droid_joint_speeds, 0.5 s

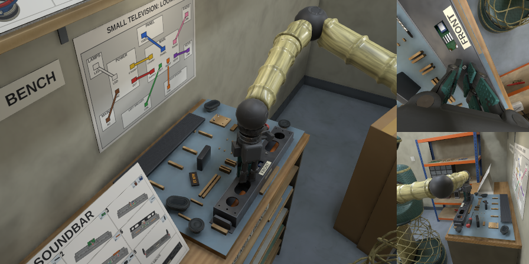R joints 107 40 73 117 99 79 -128, 637 -86 88, -1 0 -100, -37 93 0, 15. Torso joints 570. Base. Camera 631 727 897, 15 -77 -62, -98 -18 -1

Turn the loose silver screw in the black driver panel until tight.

[-0.05, 0.00, 0.06, 0.02, -0.02, 0.04, -1.12, 1.00, 0.000, 0.000, 0.000, 0.000]
